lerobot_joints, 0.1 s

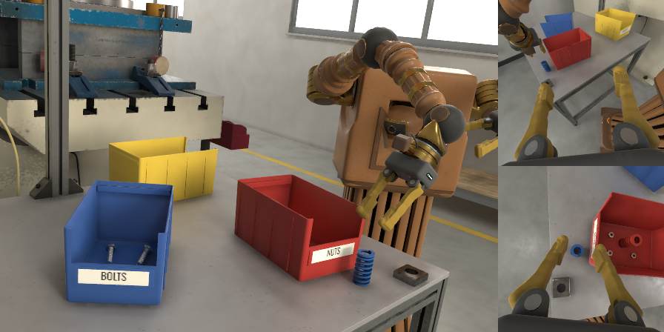R joints 119 -12 12 57 130 61 101, 655 -192 135, 31 -53 -79, -87 -50 0, 43. L joints 142 41 33 128 54 -19 59, 399 41 243, 18 -91 -38, -96 -25 15, 100. Torso joints 260. Camera 1493 -418 432, -96 -1 -27, -4 99 10
{"right_j1.pos": 118.7, "right_j2.pos": -11.8, "right_j3.pos": 11.9, "right_j4.pos": 56.5, "right_j5.pos": 130.5, "right_j6.pos": 60.5, "right_j7.pos": 101.1, "right_grip.pos": 43, "left_j1.pos": 142.1, "left_j2.pos": 41.2, "left_j3.pos": 32.8, "left_j4.pos": 128.3, "left_j5.pos": 54.0, "left_j6.pos": -19.1, "left_j7.pos": 58.7, "left_grip.pos": 100, "t1.pos": 259.5}

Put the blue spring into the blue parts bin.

{"right_j1.pos": 117.8, "right_j2.pos": -11.9, "right_j3.pos": 11.6, "right_j4.pos": 56.5, "right_j5.pos": 130.2, "right_j6.pos": 59.9, "right_j7.pos": 101.7, "right_grip.pos": 43, "left_j1.pos": 142.1, "left_j2.pos": 41.2, "left_j3.pos": 32.8, "left_j4.pos": 128.3, "left_j5.pos": 54.0, "left_j6.pos": -19.1, "left_j7.pos": 58.6, "left_grip.pos": 100, "t1.pos": 259.5}
